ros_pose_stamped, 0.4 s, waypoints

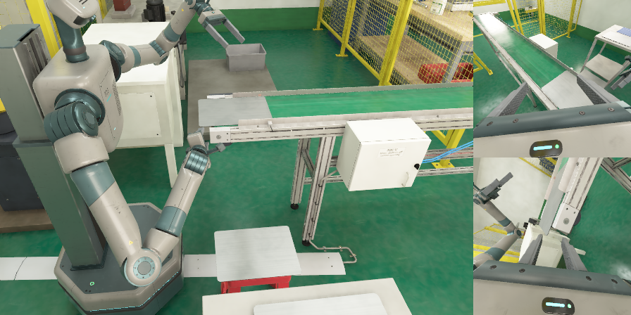R 424 27 820, 11 96 -27, 23 -28 -93, 50. L 579 408 1052, 61 -56 -55, -60 -79 14, 128. Camera 436 -1068 1569, 8 78 -61, 99 -10 0
right_pose: {position: {x: 0.4236, y: 0.0266, z: 0.8204}, orientation: {x: -0.793, y: -0.060, z: -0.111, w: 0.596}}
right_gripper: {position: 0.0500}
left_pose: {position: {x: 0.5788, y: 0.4082, z: 1.0521}, orientation: {x: 0.845, y: -0.250, z: 0.425, w: 0.206}}
left_gripper: {position: 0.1280}

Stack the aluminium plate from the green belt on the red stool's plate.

right_pose: {position: {x: 0.3793, y: 0.1106, z: 0.8117}, orientation: {x: -0.726, y: 0.088, z: -0.143, w: 0.666}}
right_gripper: {position: 0.0420}
left_pose: {position: {x: 0.5787, y: 0.4084, z: 1.0521}, orientation: {x: 0.845, y: -0.251, z: 0.425, w: 0.206}}
